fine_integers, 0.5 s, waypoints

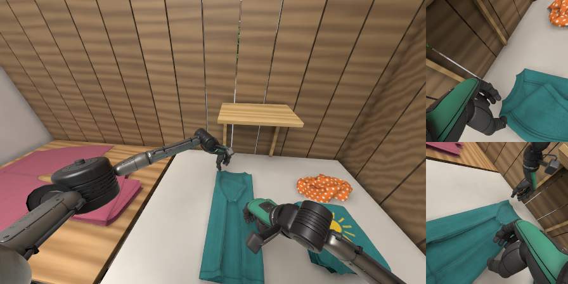R 377 -69 887, 0 1 -100, 88 48 0, 34, tips 15 22 124, 21 71 125, 4 71 125, -13 72 122, -28 73 109. L 647 50 885, -1 1 -100, -87 50 1, 34, tips 15 -22 124, 21 -71 126, 4 -72 125, -12 -72 122, -28 -73 110. Base. Camera 135 14 1344, 83 13 -54, 15 -99 -1
37705,-6899,88737,-16034,-26895,-133,3395,1521,2239,12411,2084,7132,12540,416,7135,12498,-1265,7164,12156,-2799,7324,10941,64674,5030,88482,15720,-27172,-122,3371,1532,-2250,12445,2095,-7088,12567,445,-7155,12514,-1240,-7180,12190,-2756,-7320,10964,0,0,0

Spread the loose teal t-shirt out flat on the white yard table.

57610,-7496,87069,-14716,-27463,576,2951,1525,2471,12470,2083,6946,12589,418,6940,12523,-1266,6997,12157,-2785,7284,10931,66274,6047,85687,14771,-27483,-754,2952,1537,-2440,12401,2093,-6877,12515,446,-6937,12514,-1241,-7012,12190,-2751,-7149,10963,2,1,3
